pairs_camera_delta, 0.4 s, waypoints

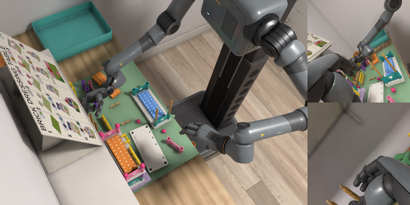R -270 47 1411, 4 87 -49, -100 0 -7, 28, tips 16 24 124, 26 69 125, 6 69 124, -13 40 66. L 172 135 1275, -33 28 90, 72 69 5, 96, tips 17 13 122, 29 -106 123, 6 -107 125, -18 -107 121. Base. Camera 1415, 6 -50 -86

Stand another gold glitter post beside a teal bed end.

R: position x=+0 y=+10 z=-6 rotation rx=+0.0 ry=+0.0 rz=+0.0 grip=+1 thumb thumb_x=+0 thumb_y=+0 thumb_z=+0 index index_x=+0 index_y=+0 index_z=+0 ring ring_x=+0 ring_y=+0 ring_z=+0 | L: position x=+0 y=-1 z=+0
